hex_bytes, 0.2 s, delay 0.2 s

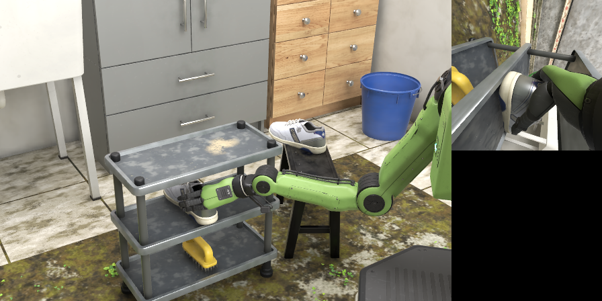R -71 887 1429, -50 50 71, -82 0 -58, 96, tips 15 -13 123, 21 104 125, 4 106 125, -12 107 122. Camera 1217, 0 45 89, 100 0 0

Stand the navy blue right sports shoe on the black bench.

8008008008008008001D280083F8068007D48028007DA8008007DF800
